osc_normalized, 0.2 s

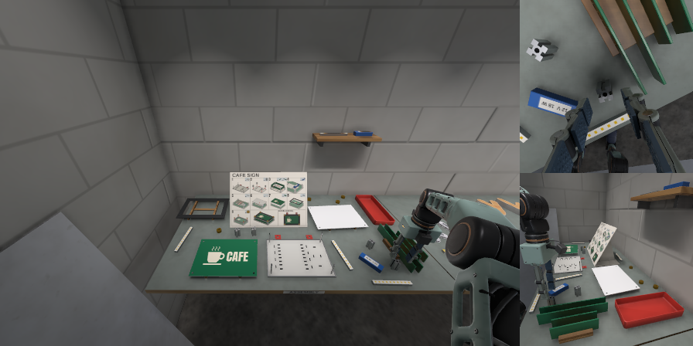R 698 -2 87, 0 0 -100, 36 -93 0, 45. Base. Head 37 29. Camera -7 189 721, 70 52 -49, 60 -80 0

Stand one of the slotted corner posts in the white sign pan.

[0.010, 0.014, -0.084, 0.000, 0.000, 0.015, 0.35, 0.000, 0.000, 0.000, 0.000, 0.000]
